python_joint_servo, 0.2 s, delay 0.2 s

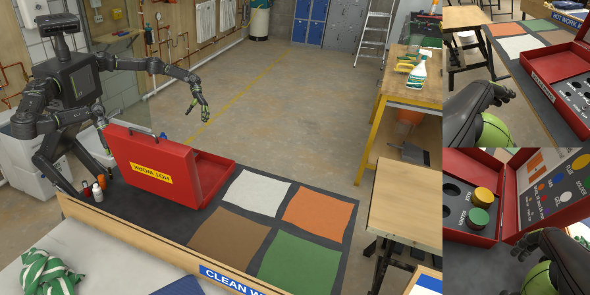R joints 89 61 -102 130 45 -89 106, 429 -263 135, 1 0 -100, 85 -53 0, 51, tips 15 14 124, 24 80 125, 6 80 125, -10 41 66, -22 40 59. L joints 77 39 -81 55 122 -50 -5, 641 188 149, -19 -58 -79, -96 29 2, 96, tips 15 12 123, 21 -106 124, 4 -106 125, -13 -107 122, -28 -104 102. Torso joints 430. Base. Camera 1241 -1271 996, -24 79 -56, 95 30 1
right.servo_j([1.561, 1.060, -1.784, 2.273, 0.786, -1.557, 1.841])
right.gripper.move(0.051)
right.move_thumb(0.015, 0.014, 0.124)
right.move_index(0.024, 0.080, 0.125)
right.move_middle(0.006, 0.080, 0.125)
right.move_ring(-0.010, 0.041, 0.066)
right.move_little(-0.022, 0.040, 0.059)
left.servo_j([1.338, 0.676, -1.422, 0.954, 2.137, -0.871, -0.095])
left.gripper.move(0.096)
left.move_thumb(0.015, 0.012, 0.123)
left.move_index(0.021, -0.106, 0.124)
left.move_middle(0.004, -0.106, 0.125)
left.move_ring(-0.013, -0.107, 0.122)
left.move_little(-0.028, -0.104, 0.102)
torso.move(0.430)
base.move(0.000, 0.000, 0.000)

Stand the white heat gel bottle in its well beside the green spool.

right.servo_j([1.581, 1.289, -1.819, 2.274, 0.766, -1.455, 1.738])
right.gripper.move(0.052)
left.servo_j([1.336, 0.673, -1.421, 0.949, 2.137, -0.871, -0.098])
torso.move(0.431)
